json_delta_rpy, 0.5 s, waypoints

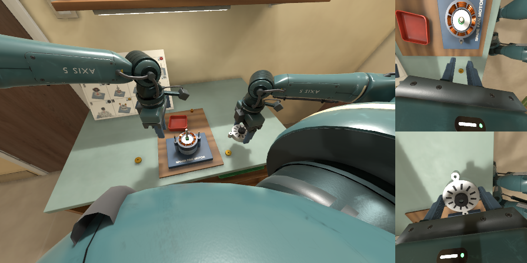R 306 -357 99, 1 0 -100, -96 28 -1, 77. L 410 -76 164, 1 0 -100, -87 49 0, 26. Base. Head -29 50. Camera 96 -38 506, 56 -32 -76, -49 -87 0

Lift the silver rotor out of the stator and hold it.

{"right": {"position": {"x": -17.2, "y": -42.1, "z": -76.0}, "rotation": {"roll": -0.4, "pitch": 0.2, "yaw": -0.1}, "grip": 0.61}, "left": {"position": {"x": -24.1, "y": -78.6, "z": 6.2}, "rotation": {"roll": -0.3, "pitch": 0.1, "yaw": 0.0}}, "head": {"pan": 0.0, "tilt": -0.1}}
